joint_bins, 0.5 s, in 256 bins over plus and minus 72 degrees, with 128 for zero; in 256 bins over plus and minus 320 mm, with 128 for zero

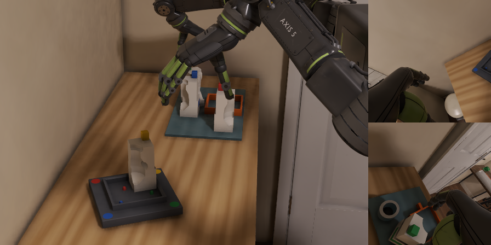R joints 99 57 -119 44 84 -108 138, 408 -635 186, -1 -1 -100, -92 -40 1, 78, tips 15 0 124, 24 93 126, 6 93 125, -10 40 66, -22 39 59. L joints 106 55 -70 112 80 -97 54, 463 227 410, 0 0 -100, -100 0 0, 96, tips 15 12 123, 21 -106 124, 4 -106 125, -13 -107 122, -28 -104 102. Torso joints 450. Base. Camera 545 1204 823, -5 -90 -43, -100 6 0

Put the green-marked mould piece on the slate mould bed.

127 128 128 126 128 129 127 208 128 128 128 128 128 128 128 128 128 128 128 128 128 128 128 128 128 128 128 128 128 128 255 128 128 128 128 128 128 128 128 128 128 128 128 128 128 128 128 128 128 128
